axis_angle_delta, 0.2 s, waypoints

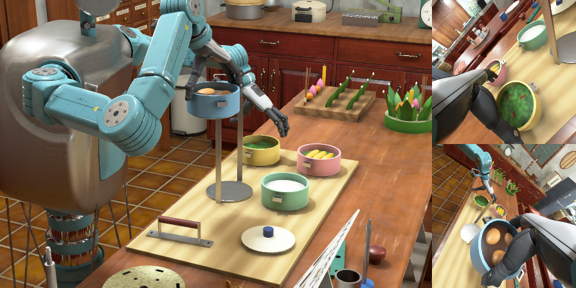R 434 -128 324, -5 -5 -100, 63 78 -7, 96, tips 16 -16 120, 21 115 117, 3 114 121. L 488 251 100, -7 2 -100, -94 32 8, 96, tips 15 36 106, 21 -130 107, 4 -130 108. Base. Camera 726 -1499 749, -19 91 -36, 98 20 0

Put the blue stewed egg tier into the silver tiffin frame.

right position: 0.2 2.6 1.2; rotation: 0.00 0.00 -1.00 9.0; thumb: -0.1 1.4 0.3; index: 0.0 -0.7 0.3; middle: 0.1 -0.8 0.1
left position: 0.0 0.0 0.0; thumb: -0.1 0.1 0.0; index: 0.0 0.0 0.0; middle: 0.0 0.0 0.1
base: 0.0 0.0 0.0
